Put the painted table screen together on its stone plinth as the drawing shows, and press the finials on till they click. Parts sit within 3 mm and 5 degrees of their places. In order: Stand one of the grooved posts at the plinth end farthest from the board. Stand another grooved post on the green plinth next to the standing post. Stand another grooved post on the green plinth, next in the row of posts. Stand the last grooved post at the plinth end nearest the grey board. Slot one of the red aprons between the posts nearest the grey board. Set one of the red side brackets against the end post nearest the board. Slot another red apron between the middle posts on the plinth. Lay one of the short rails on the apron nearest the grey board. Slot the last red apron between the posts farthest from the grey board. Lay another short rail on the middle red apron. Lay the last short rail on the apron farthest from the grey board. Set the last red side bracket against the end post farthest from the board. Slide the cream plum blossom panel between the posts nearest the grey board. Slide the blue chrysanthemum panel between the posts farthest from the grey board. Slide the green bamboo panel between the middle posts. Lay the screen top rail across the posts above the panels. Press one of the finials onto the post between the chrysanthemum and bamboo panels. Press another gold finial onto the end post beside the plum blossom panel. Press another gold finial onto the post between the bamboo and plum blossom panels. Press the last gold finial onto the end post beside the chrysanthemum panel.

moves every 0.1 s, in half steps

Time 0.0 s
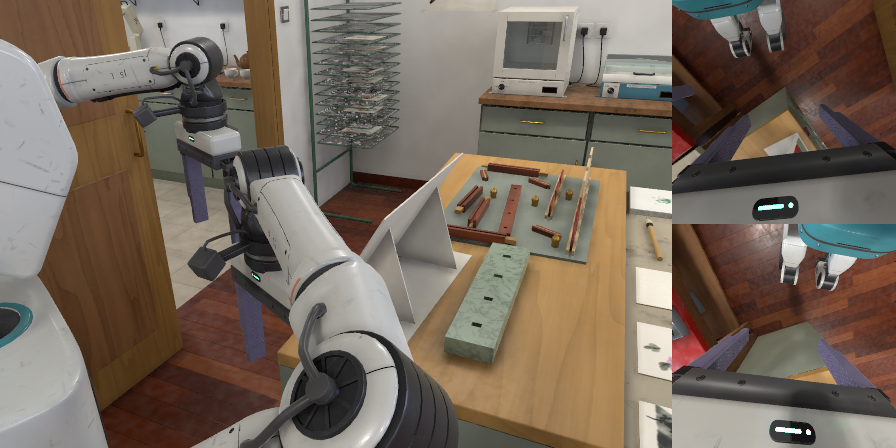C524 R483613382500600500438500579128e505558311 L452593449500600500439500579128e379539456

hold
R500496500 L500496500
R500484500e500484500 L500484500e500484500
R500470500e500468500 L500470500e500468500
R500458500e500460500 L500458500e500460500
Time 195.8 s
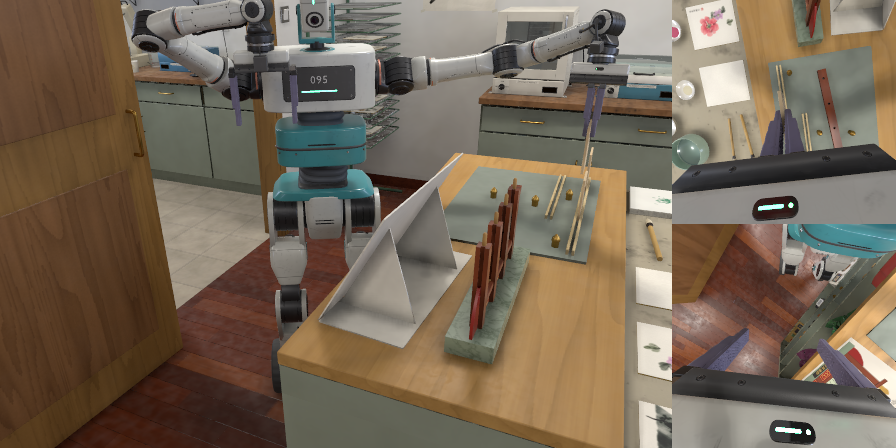C524 R456584590500600500600500505128e385529611 L656598584489597477411500545005e623560656

L436480417
L434476419
L432474421
L429474423
L429474427
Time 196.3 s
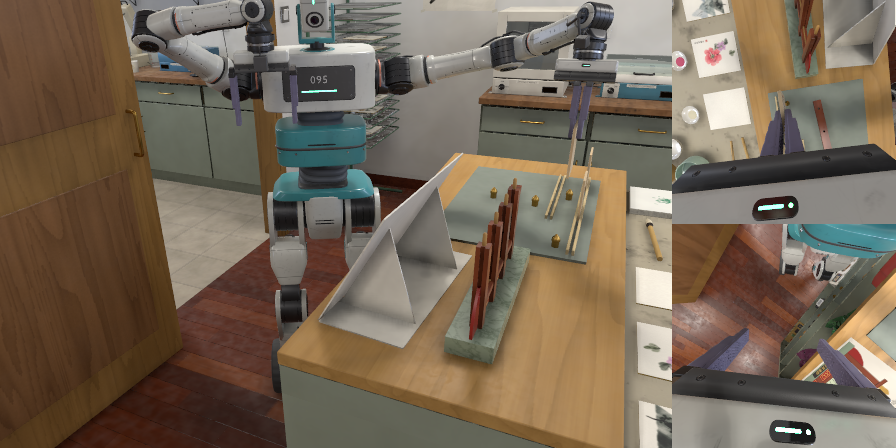C524 R456584590500600500600500505128e385529611 L637591562489597477411500545005e617553642

L429472429
L425470428
L425468430
L424468434
L422466436
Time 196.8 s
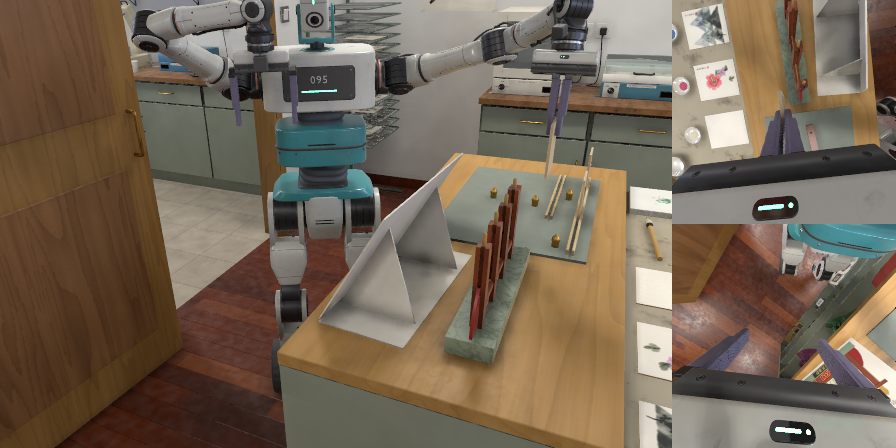C524 R456584589500600500600500505128e385529611 L616583542489597477411500545005e606546625

L420464438
L420466440
L423476442
L429490449
L453510467
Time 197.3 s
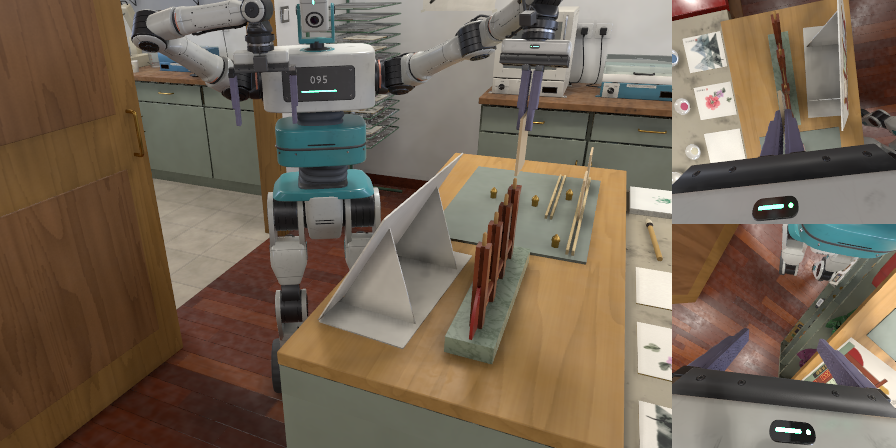C524 R456584589500600500600500505128e385529611 L594576526489597477411500545005e587540609

L480526484
L497526494
L500516500
L500506500
L500502500
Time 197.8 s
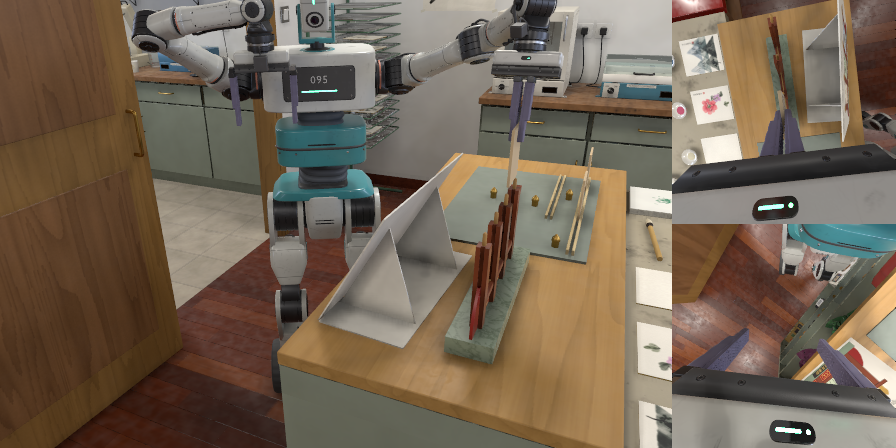C524 R456584590500600500600500505128e385529611 L592581524489597477411500545005e589543609

hold
hold
hold
L500516500
L500532500
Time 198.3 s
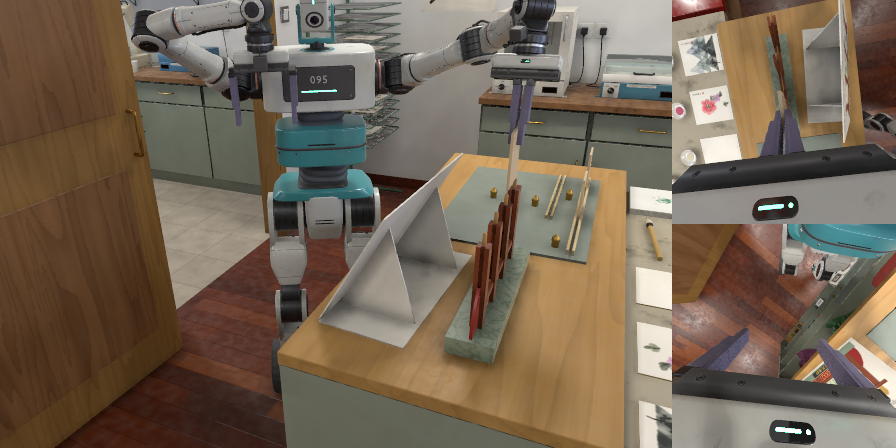C524 R456584590500600500600500505128e385529611 L592584524489597477411500545005e590544609

L502536500e523512514
L502530500e519508512
L500522500e511506507
L500516500
L500512500
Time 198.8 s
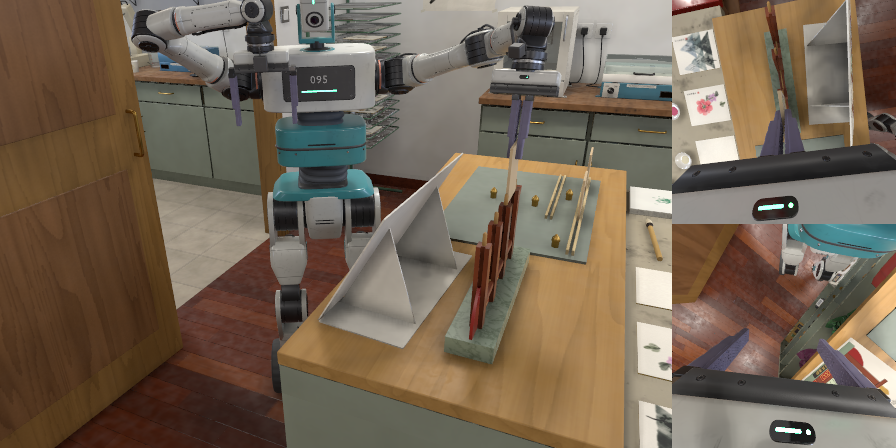C524 R456584589500600500600500505128e385529611 L592590524489597477411500545005e594546611

L500512500
L500508500
hold
hold
L500538500
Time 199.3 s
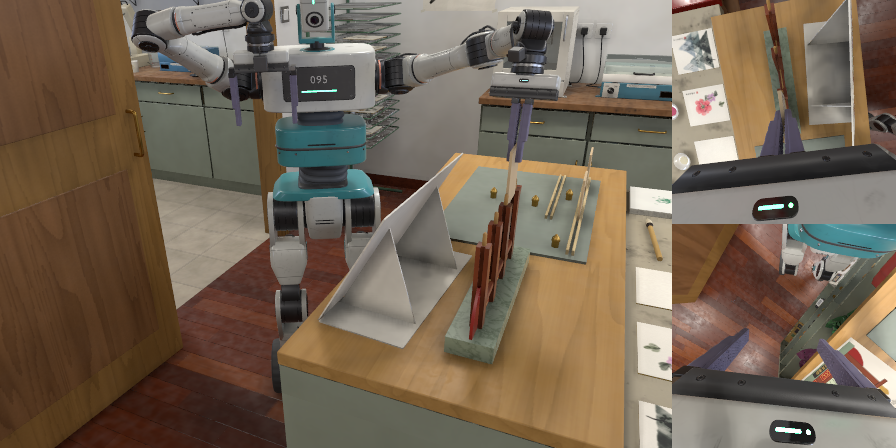C524 R456584590500600500600500505128e385529611 L592593524489597477411500545005e595547612

L500576500
L502590500500498502500
L500586500
L500580500
L500570500498500500517
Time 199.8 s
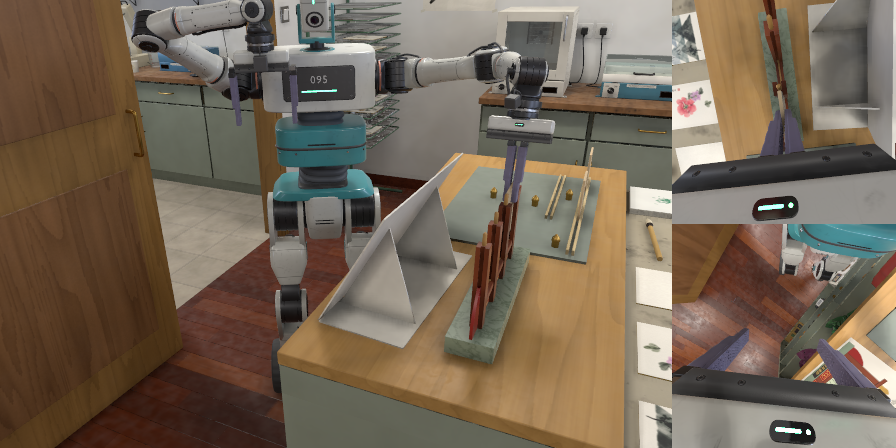C524 R456584590500600500600500505128e385529611 L592616524488597477410500544005e601556614

L500544500
L500518500
L500504500500500500500
hold
hold
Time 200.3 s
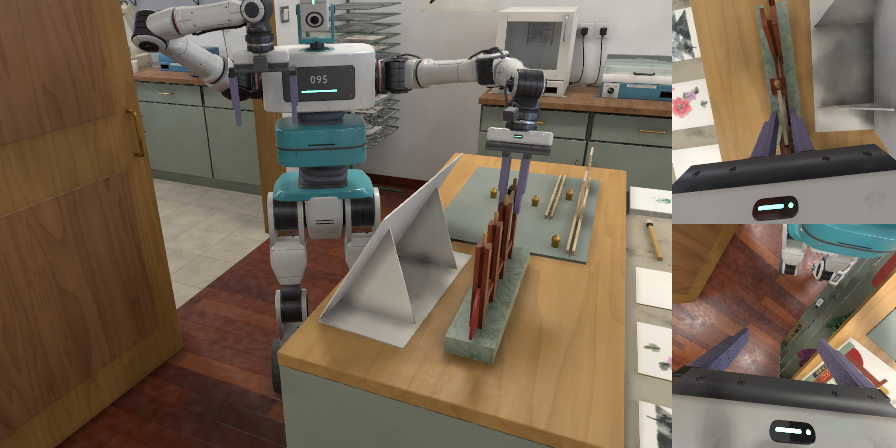C524 R456584589500600500600500505128e385529611 L592621524488596476410500544022e602559615

hold
hold
hold
L500460500
L504422502500500500506
L520408516
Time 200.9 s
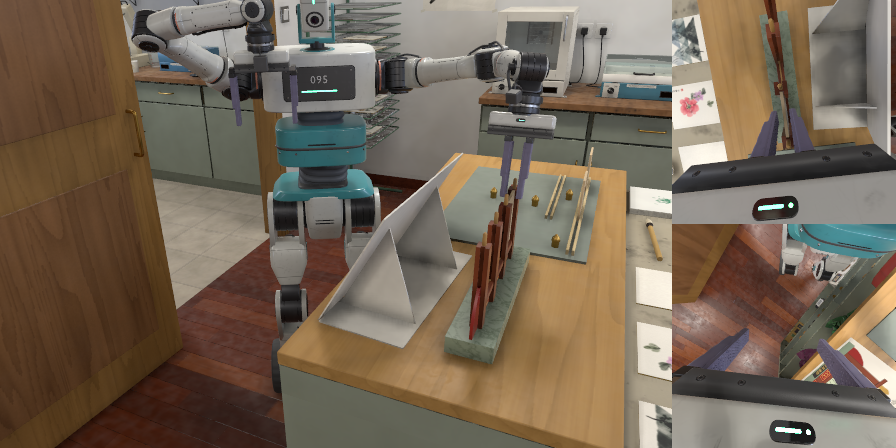C524 R456584589500600500600500505128e385529611 L593610524488596476410500544022e601556615

L543418530502500498500
L570450545504500498500
L583482559506500499500
L590498565
L590502569504500496500
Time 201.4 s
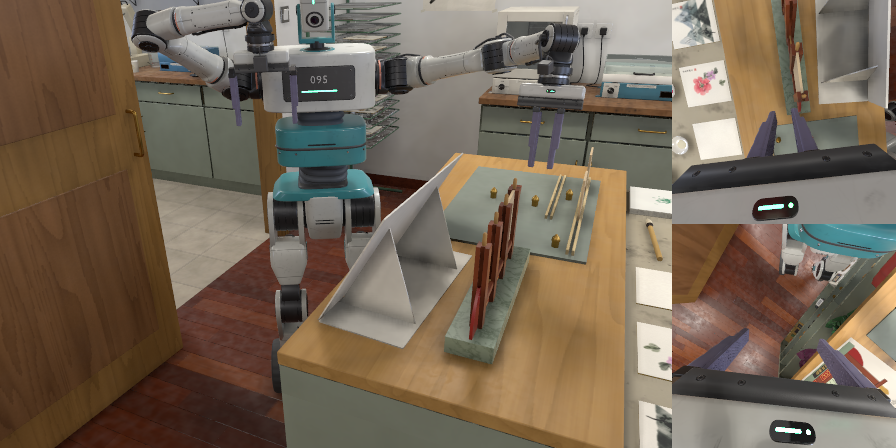C524 R456584589500600500600500505128e385529611 L614600539490597479410500544028e608553624

L585504573506500497500
L583504573506500497500e527500549
L581508574e529502551
L579508576504500498500e527512549
L576510580506500497500
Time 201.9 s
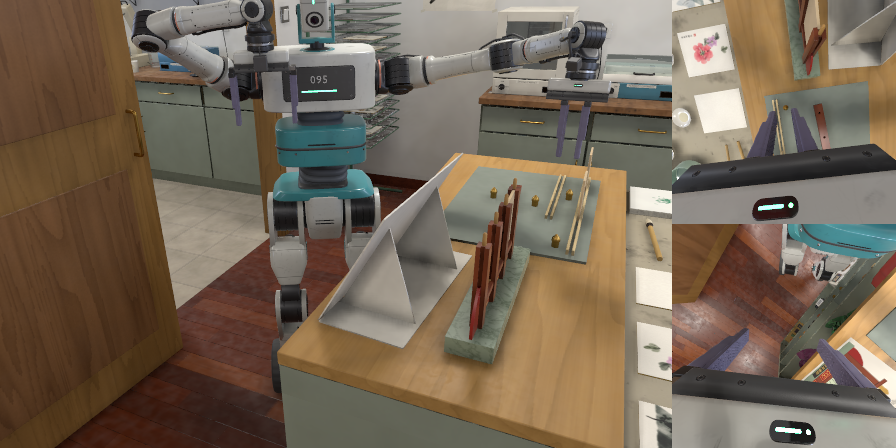C524 R456584590500600500600500505128e385529611 L636602560492598483410500544028e617555638

L574510582506500497500
L572512584506500497500
L570512585
L568514587504500498500
L565516591506500497500
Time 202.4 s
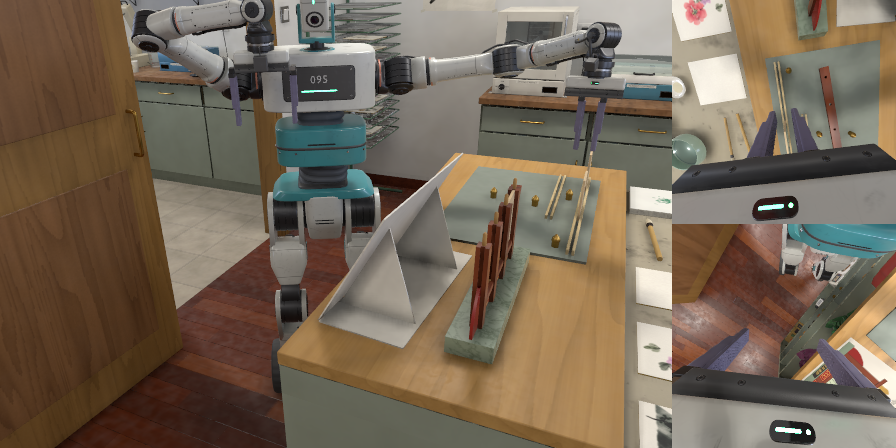C524 R456584590500600500600500505128e385529611 L656605584494599487410500544028e622560652

L561516591506500497500
L559516590506500497500
L557518592
L555520594504500498500
L553522596506500497500
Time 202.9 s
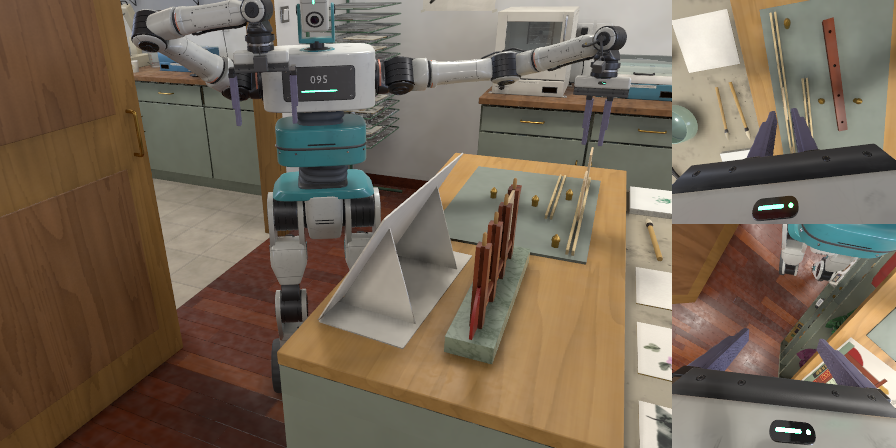C524 R456584590500600500600500505128e385529611 L672610610496600491410500545028e624567665

L551522598506500497500
L549522597506500497500
L547522597506500497500
L544524599e498522524
L542526601504500498500e498524522
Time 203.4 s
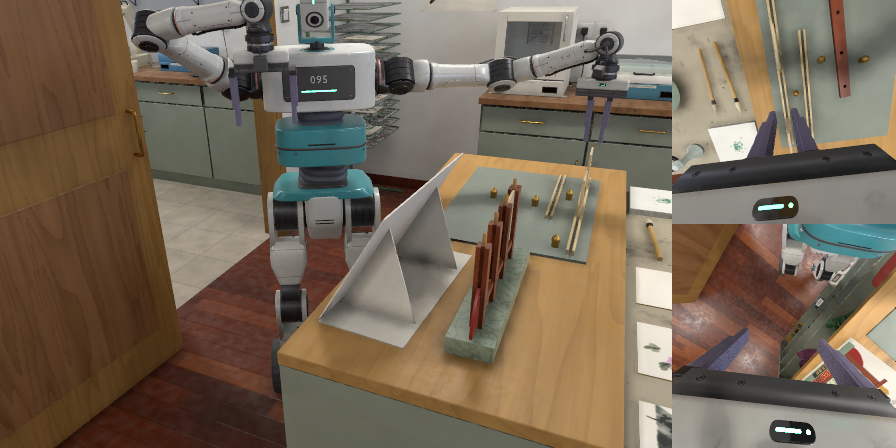C524 R456584590500600500600500505128e385529611 L684617637498600495411500545028e624574674

L540526601506500497500e498518522
L537524596506500497500e496514518
L530522581506500497500
L524516563
L516510542
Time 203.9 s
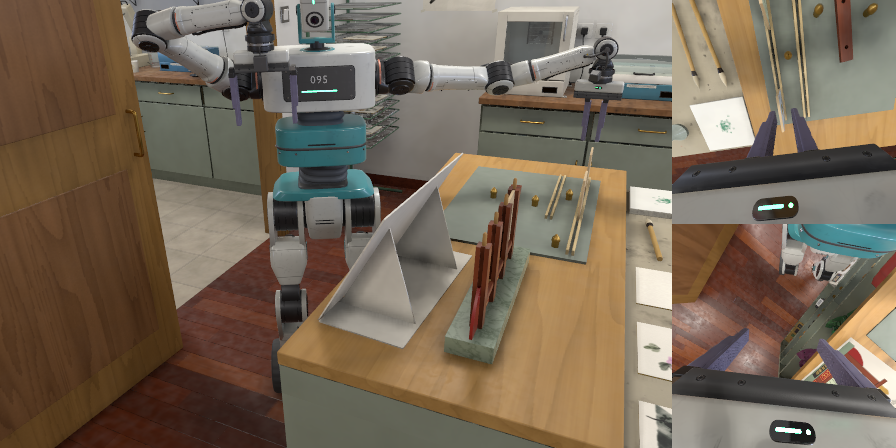C524 R456584590500600500600500505128e385529611 L693623659499600499411500545028e623577678

L508506521
L505502511
L504500504
L502500500
hold
L500500500
hold
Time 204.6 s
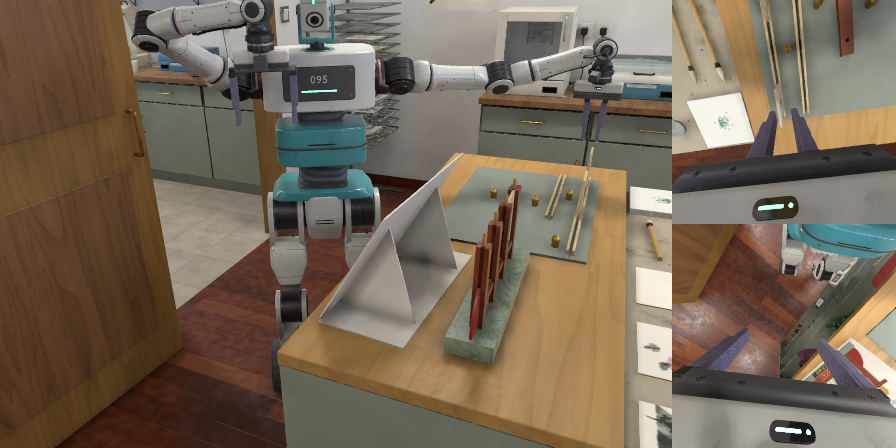C524 R456584590500600500600500505128e385529611 L693623662500600500411500545028e623577678

L502504498
L509520491
L516538485502500500500
L511546491
L504548496
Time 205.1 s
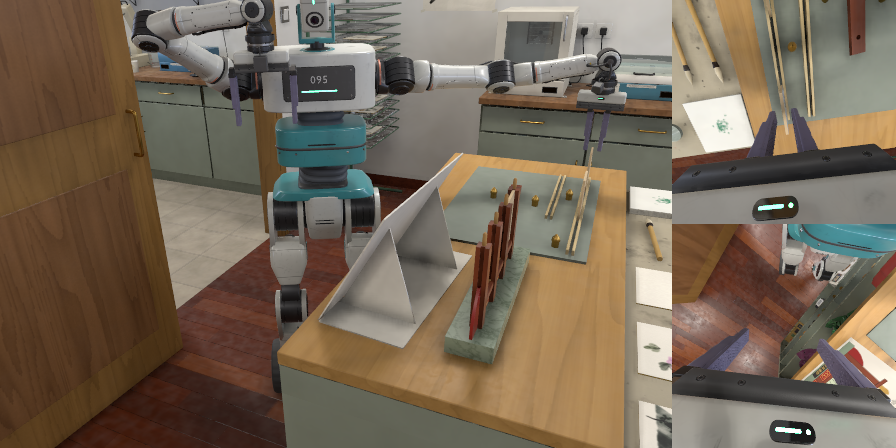C524 R456584589500600500600500505128e385529611 L696632659500600501410499545028e624575676

L502548500
L502544500498500498472
L500528500
L500512500
hold
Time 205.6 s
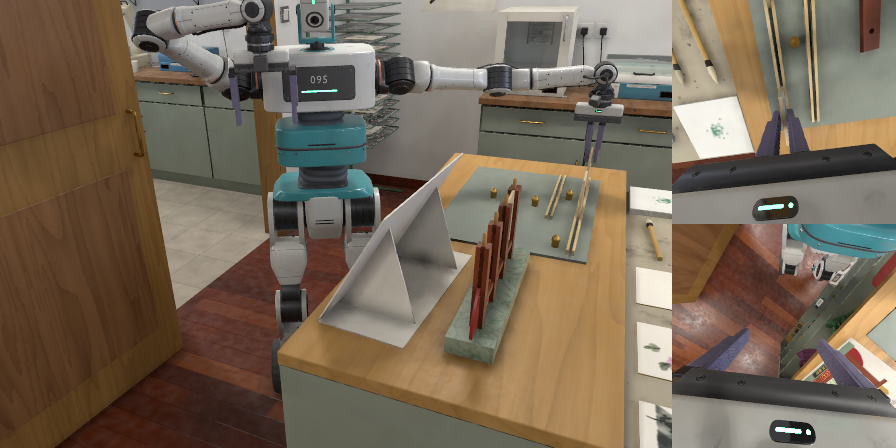C524 R456584590500600500600500505128e385529611 L696640660501600500410500545005e623579678

hold
hold
hold
L500500498500500500500
hold
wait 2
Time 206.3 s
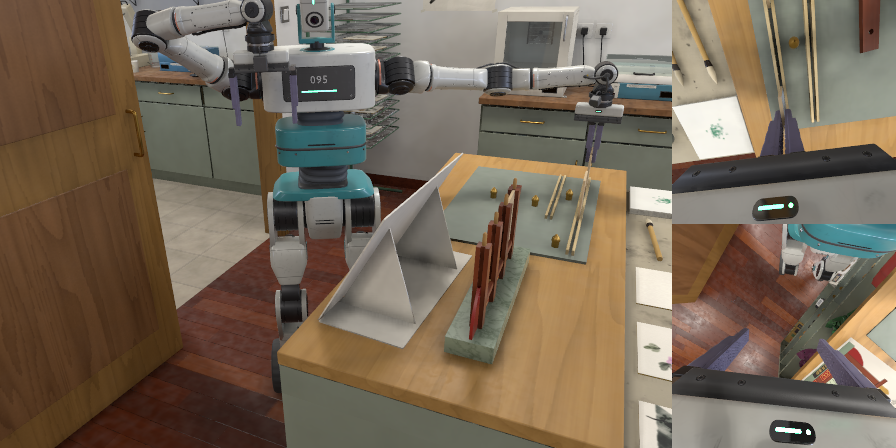C524 R456584590500600500600500505128e385529611 L696640660500600501410500545005e623578678

L502472500
L500444500
L500440500
L500454502
L500474500
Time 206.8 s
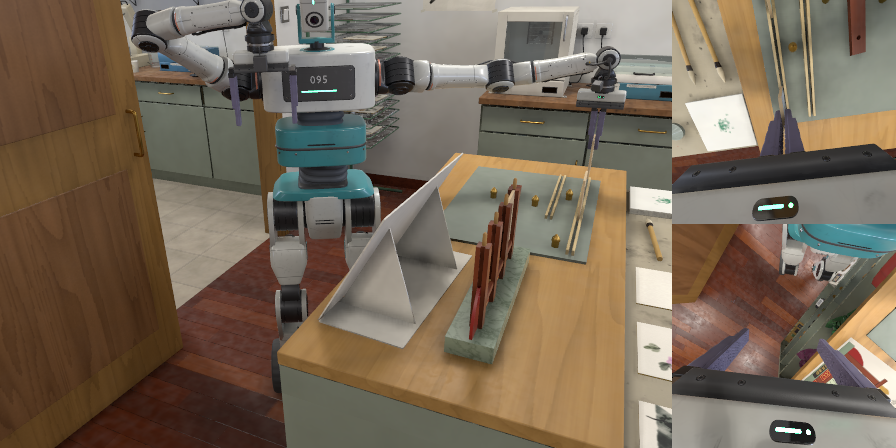C524 R456584590500600500600500505128e385529611 L696628659501600500410501545005e624575676

hold
hold
hold
B500500499
B500500492
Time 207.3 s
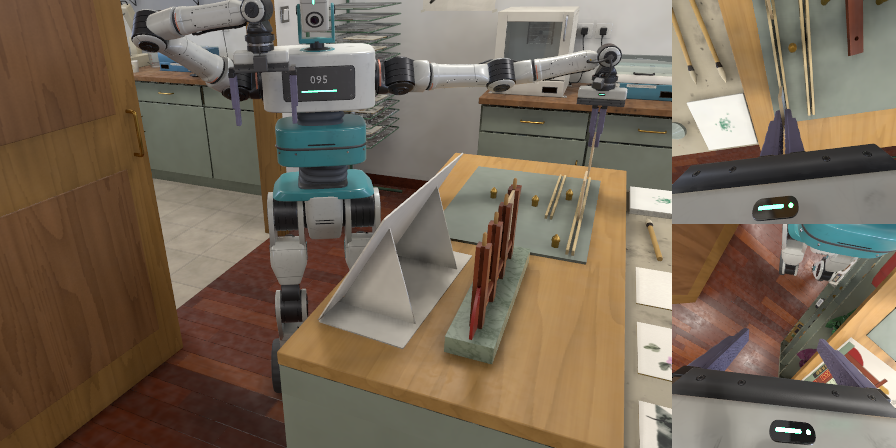C524 R456584590500600500600500504128e385529612 L696627659500600500411500545005e624574676

B500500479
R498500500 L498498498 B500500464
L498498496 B501500451
B501500441
L500500496 B500500433
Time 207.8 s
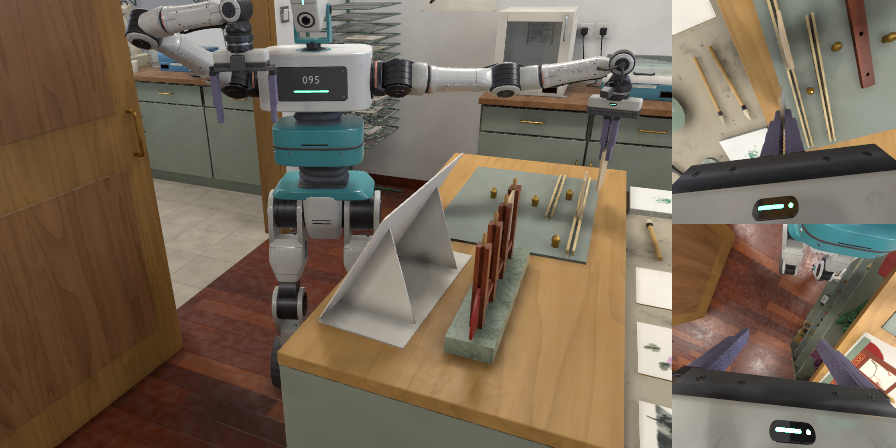C524 R441584596500600500599500487128e376529627 L689627622500600500420500560005e622574655

B500500430
R498500502 B500500430
B501500433
B501500440
L500500502 B500500450
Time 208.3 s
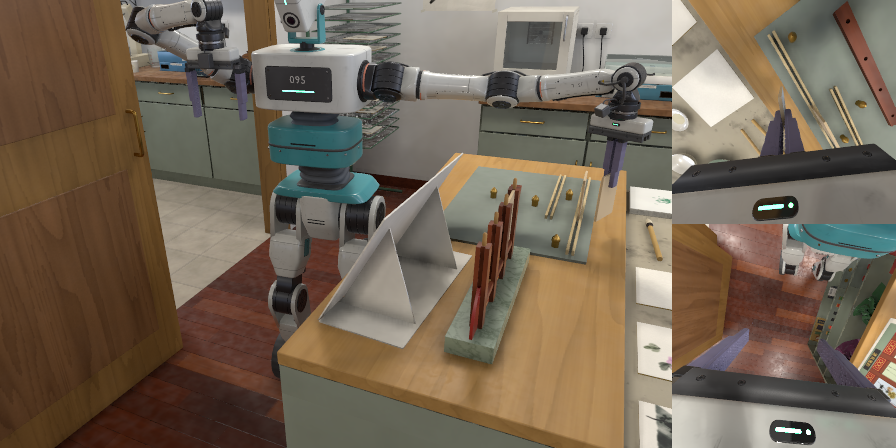C524 R421584610500600500593500463128e367529657 L669627572501600501437500578005e611574620

R502500500 B500500462
B500500475
L502500502 B501500490
R502500498 L504500502 B508500499
B522500501
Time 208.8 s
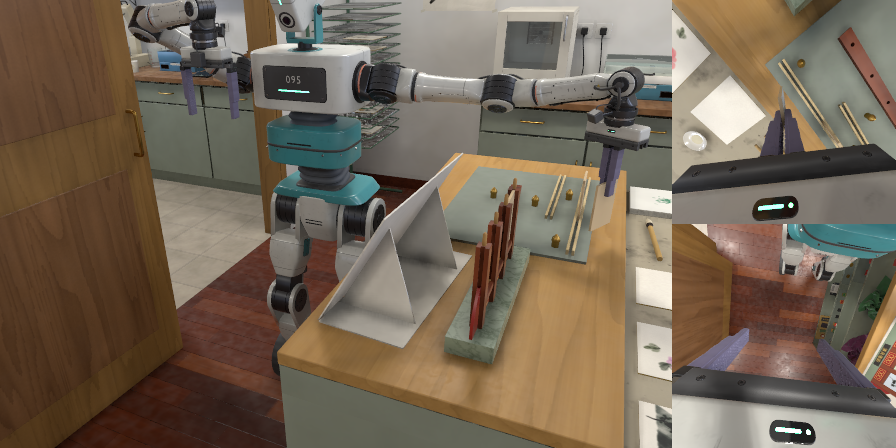C524 R417584612500600500590500457128e365529665 L662627561500600500442500581005e606574609

L498500496 B536500500
B548500500
B555500500
B557500500
B555500500
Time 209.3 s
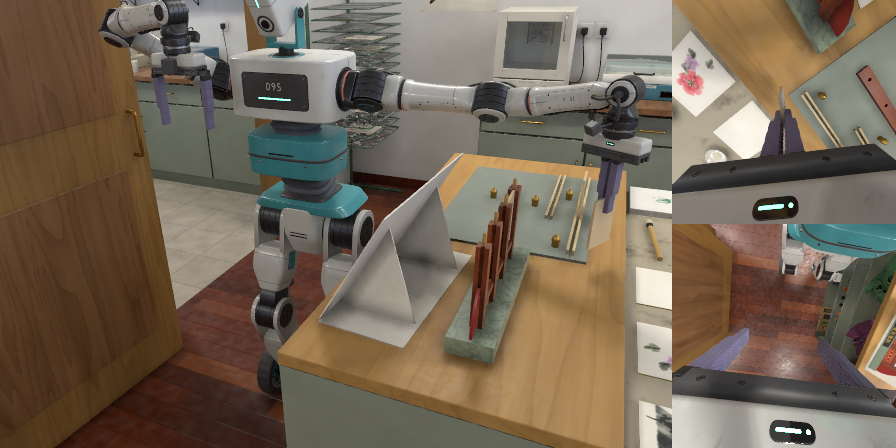C524 R405584586500600500590500457128e354529642 L649627535501600500442500582005e595574586

B548500500
B537500500
B524500500
hold
hold
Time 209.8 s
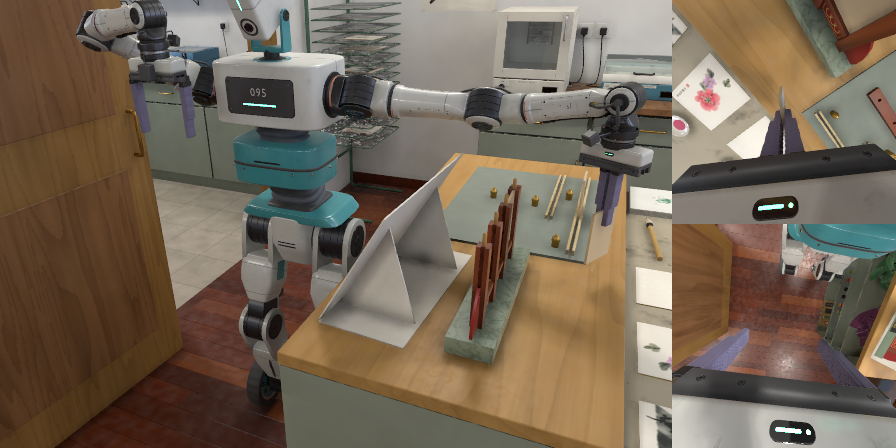C524 R398585573500600501590500457128e346529626 L643627521501600501442500582005e587574570

hold
hold
hold
hold
hold
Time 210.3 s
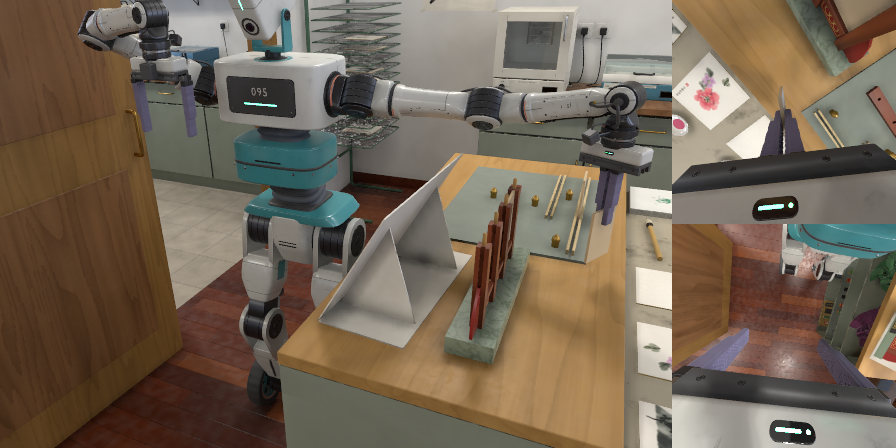C524 R399584574500600500590500457128e346529626 L643627522501600500442500582005e587574570

hold
hold
L480480476500496500500
L459460452500490500500
L444448438500486500500
L438446437500486502500
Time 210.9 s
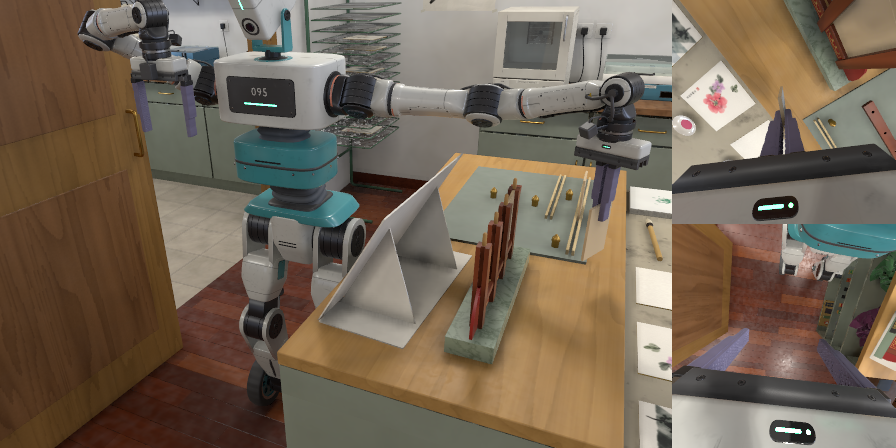C524 R399584574500600500590500457128e346529626 L637622515501600500438500578005e586571566

L436444439500486502500
L433442443500486500500
L429442445500486500500
L429444449500484500500
L426444452500484500500
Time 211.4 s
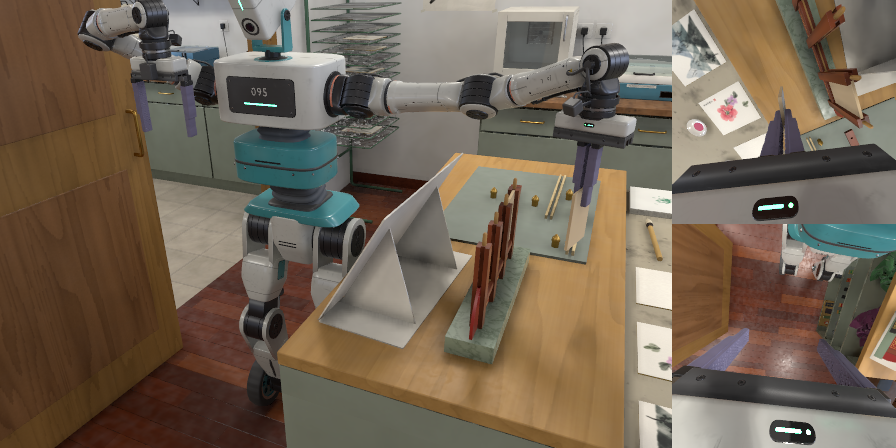C524 R399584573500600500590500457128e346529626 L617604497501600500426500568005e580564557

L424442454500486502500e473460471
L424444456500486502500e471456473
L425444462500486500500e472452479
L423446468500486500500e474450481
L419442470500486502500e467448487
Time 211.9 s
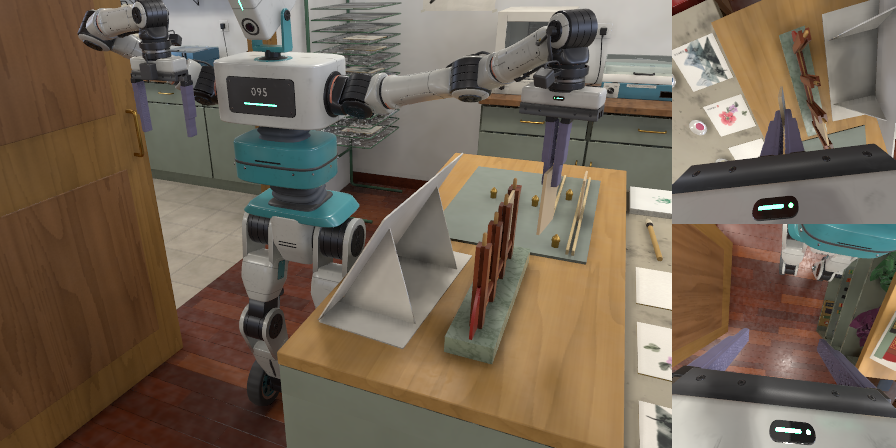C524 R399584573500600500590500457128e346529626 L596589486501600501418500557005e572552550

L416444474500486502500e465448484
L414446475500486500500e463452486
L416458479500486500500e469462489
L423474484500486500500e477476492
L449500491500492502500
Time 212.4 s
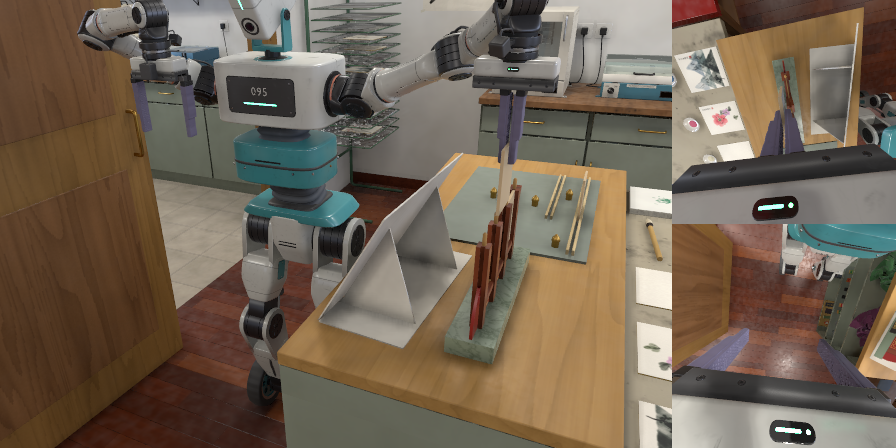C524 R399585574500600500590500457128e346529626 L573576480501600501411500545005e564540547

L478522496
L496526498
L500518498
L500508500
hold
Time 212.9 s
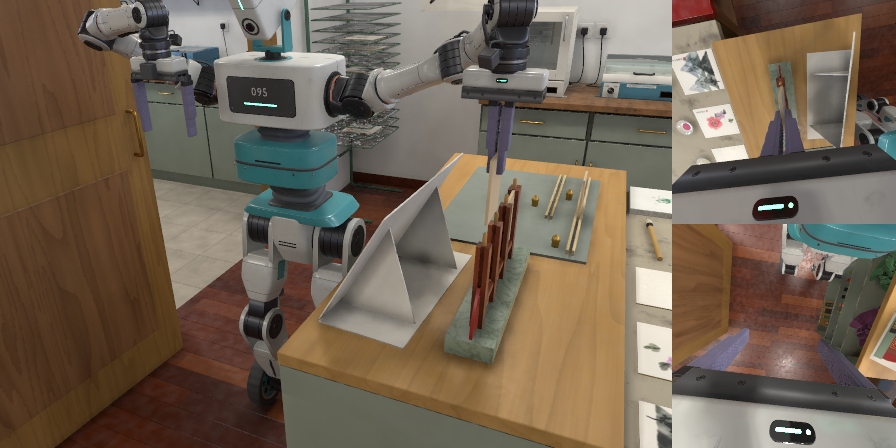C524 R399584573500600500590500457128e346529626 L570581479500600501410499545005e566543547

hold
L500500500
hold
hold
L502516500
L502534500
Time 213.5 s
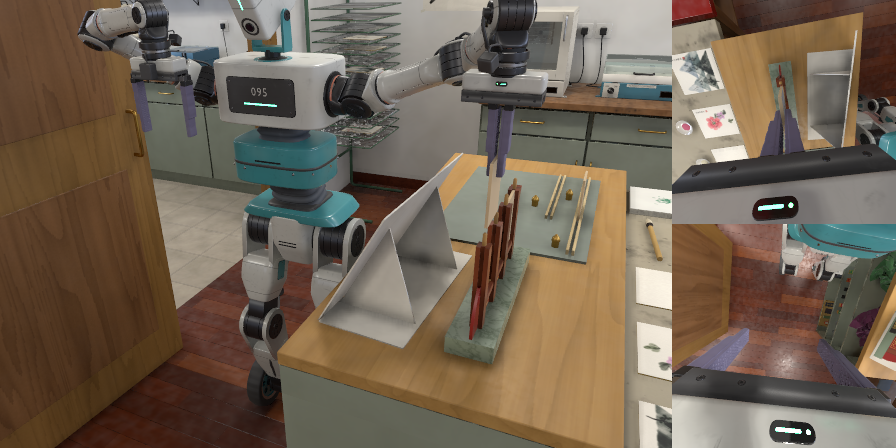C524 R399584574500600500590500457128e346529626 L570582479500600501410500545005e567544548

L502538498
L502530498
L500522500
L500516500
L500514500
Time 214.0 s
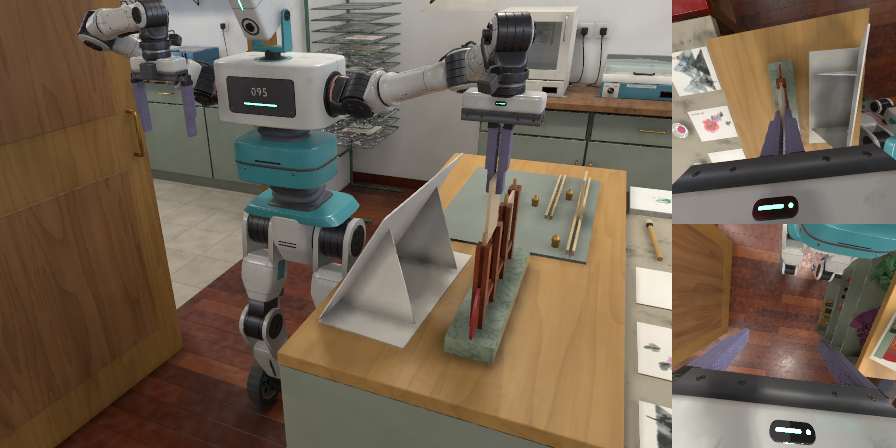C524 R399584573500600500590500457128e346529626 L570590479500600501410500545005e570548549

L500512500
hold
L500502500
hold
hold
L500538500
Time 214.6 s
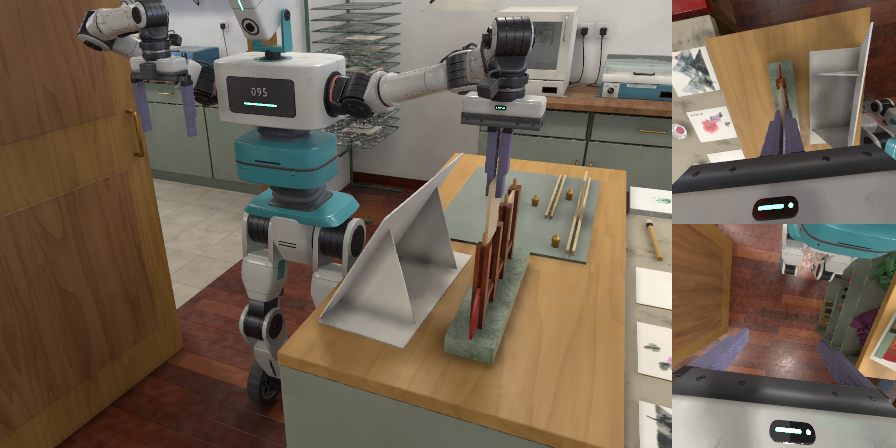C524 R399584574500600500590500457128e346529626 L570593479500600501410500545005e570549549

L500574500
L500590500
L500588500498498500500
L500580500
L500568500500500500517
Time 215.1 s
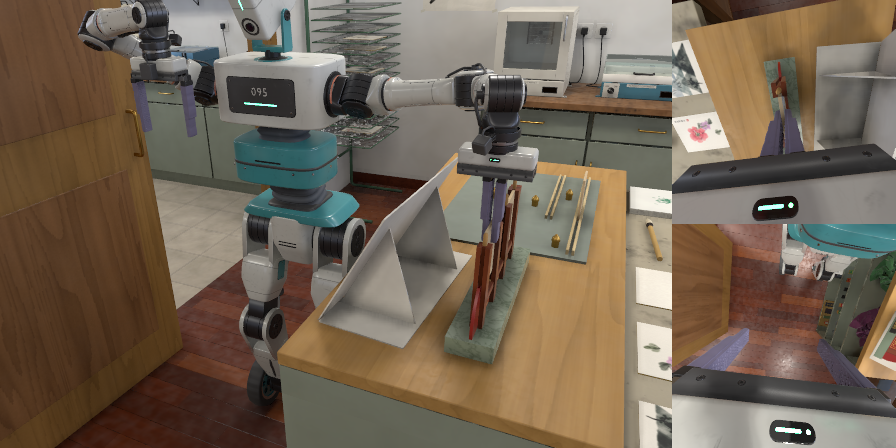C524 R399584574500600500590500457128e346529626 L570616479501600501410500544005e576559552

L500544500
L500520500
L500504500498500500500
hold
hold
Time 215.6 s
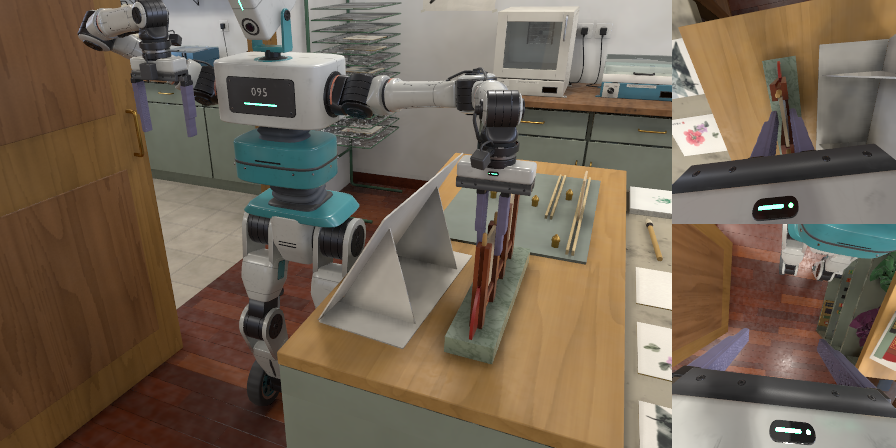C524 R399584573500600500590500457128e346529626 L570620479501600500410501544022e577562553

hold
hold
hold
L500464500
L502428498500500500506
L512416499500504500500
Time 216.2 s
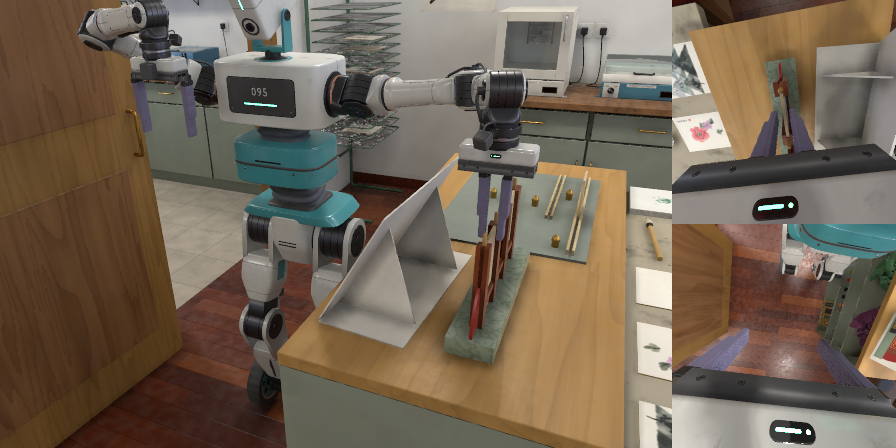C524 R399584573500600500590500457128e346529626 L571610479500600500410500544022e576559552

L528430499500508500500
L559474498500514500500
L584520502502520500500
L593540515502524500500
L592538529500526498500
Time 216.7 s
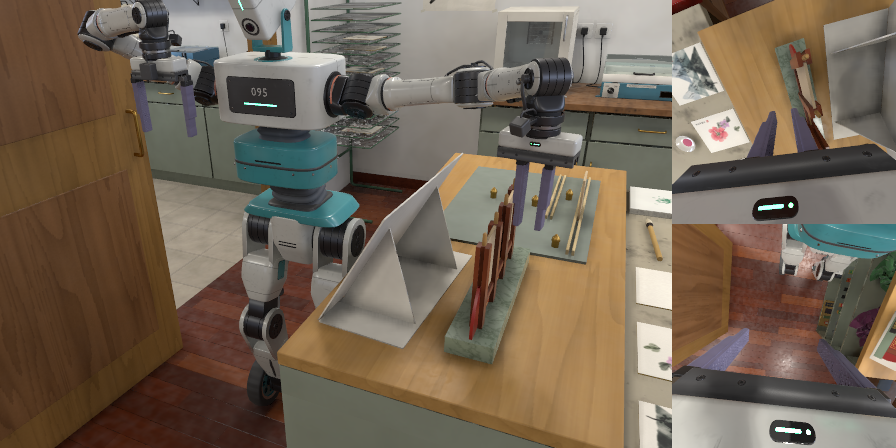C524 R399584573500600500590500457128e346529626 L587608480499600501418499557028e575558552

L588530547498524498500
L583522559498522500500
L578514566500520500500
L573508570500518498500
L571504571500516498500
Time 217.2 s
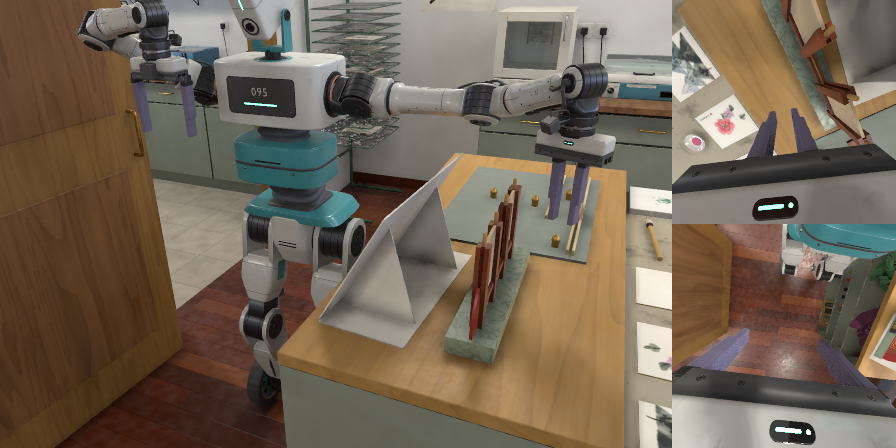C524 R399584573500600500590500457128e346529626 L612614498500600499433500574028e584570563

L571500573502514498500
L560498564502512500500
L547498551502510500500e510506523
L542496546502508498500e512496525
L534510540502506498500e509504527
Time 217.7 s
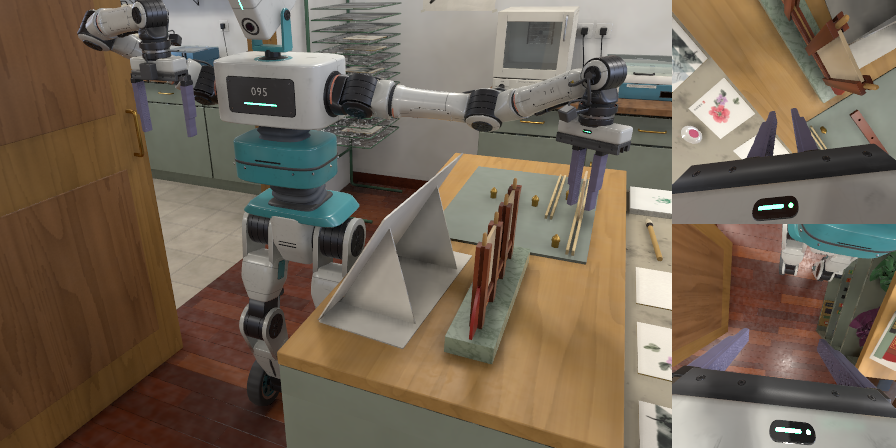C524 R399584573500600500590500457128e346529626 L626613514499600500440500580028e587575570

L525532529500506498500
L515530514
L506514505
hold
hold
hold
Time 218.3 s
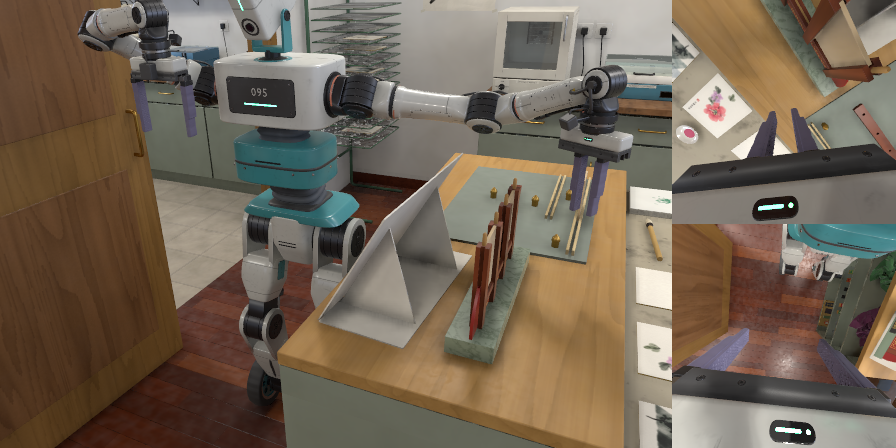C524 R399584573500600500590500457128e346529626 L629618517500600500442500582028e589578574

B500500505
B500500517
B500500532
L504502502 B500500546
R502500498 B500500557
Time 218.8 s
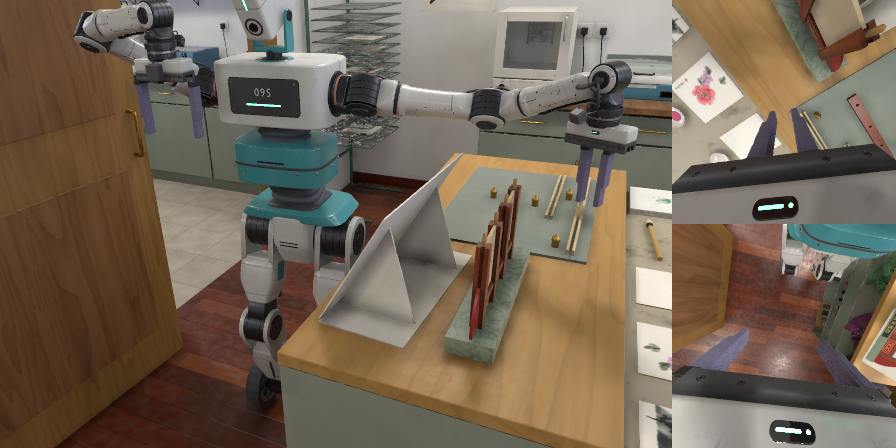C524 R405584568500600500594500465128e348529616 L639618532500600500435500576028e594578586

L502500502 B500500565
R502500500 B500500569
L500500502 B500500570
B500500568
B500500562
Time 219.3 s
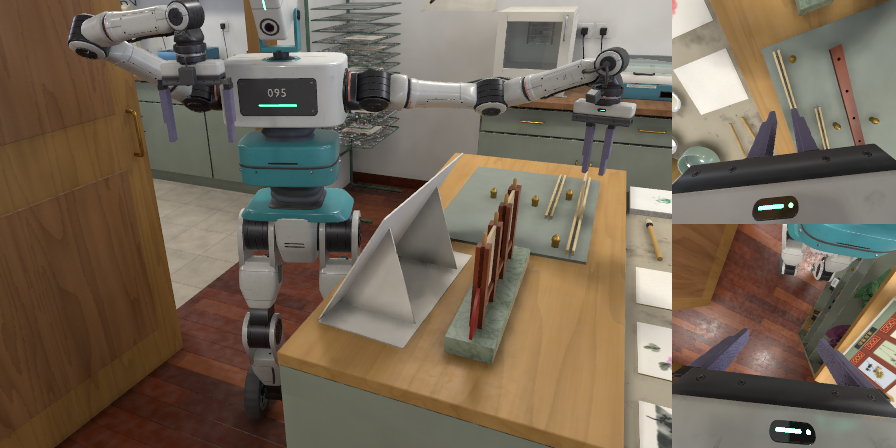C524 R423584555500600500599500488128e358529585 L659618576500600499419500559028e603578621

B500500552
L500500498 B500500539
R498500500 B500500526
L498498496502500500500 B500500511
R498500500 L498498496
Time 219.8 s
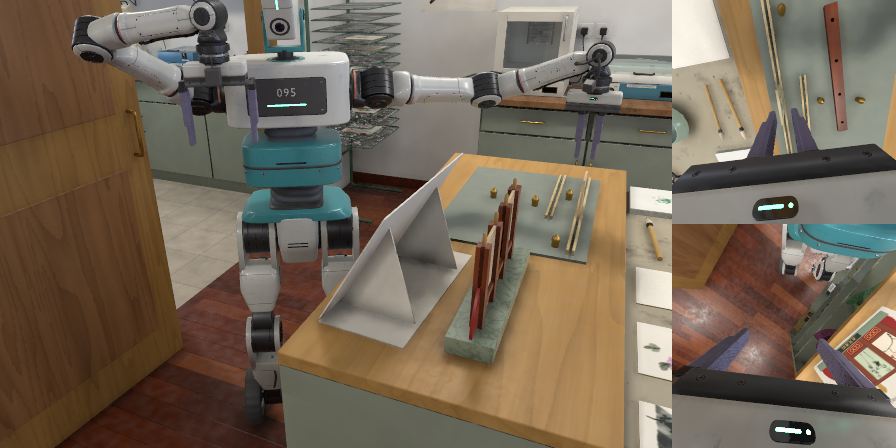C524 R436584549500600500600500504128e366529571 L666618607500600500411500545028e604578639

hold
hold
R500500500
hold
hold
R500500500 L500514504
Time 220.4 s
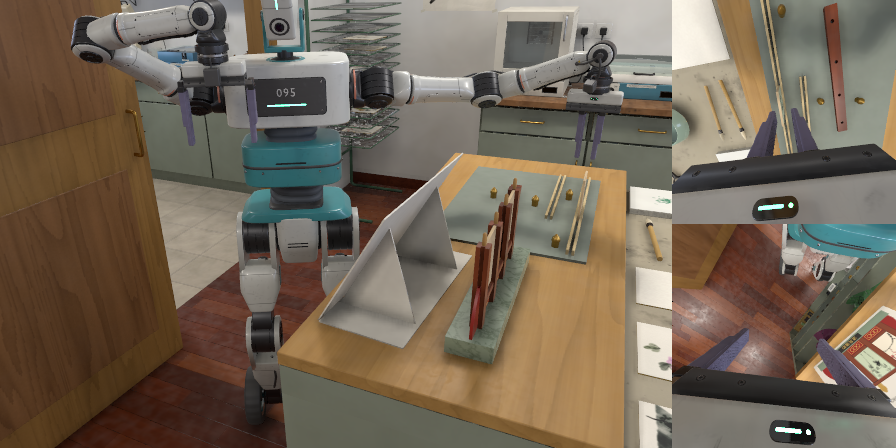C524 R436584549500600500600500504128e365529572 L666618606500600500411500545028e604577638

L501526506500498500500
L503524506
L502514504
L500506502
L500504502
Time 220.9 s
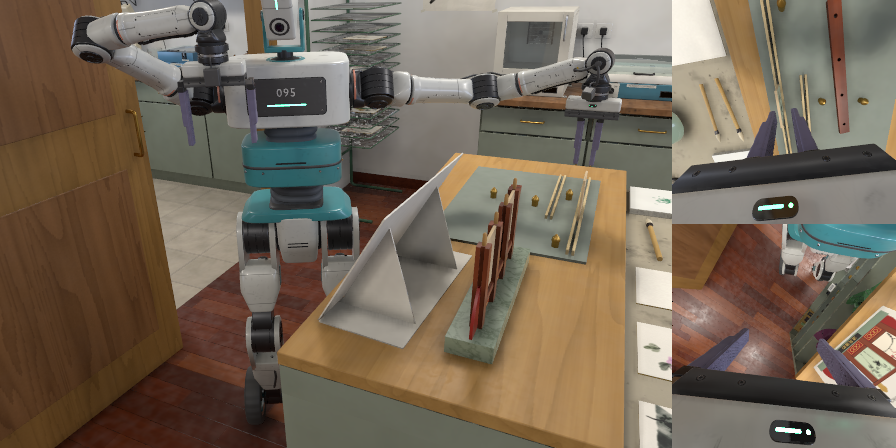C524 R436584549500600500600500504128e365529572 L667623607500600500411500545028e603579640

hold
hold
hold
L510520499
L520540496
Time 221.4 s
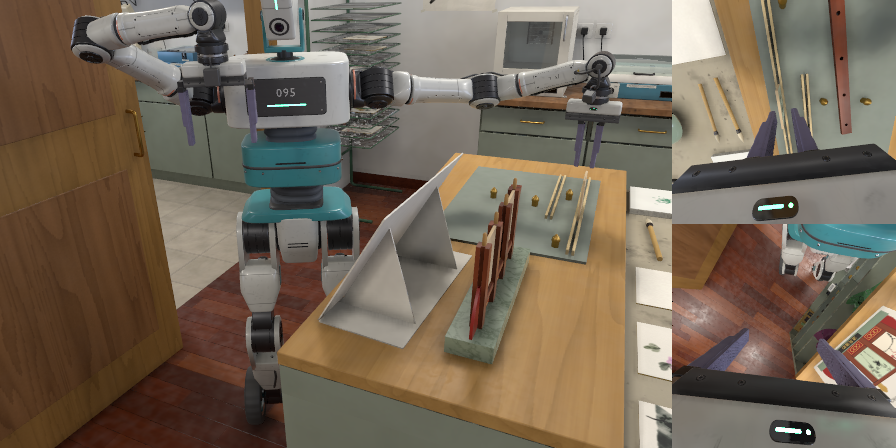C524 R436584549500600500600500504128e365529572 L667625607500600500410500545028e603579640

L516548498
L506548499498500500500
L502546500
L502542500500500500472e496516504
L500528500e496512504
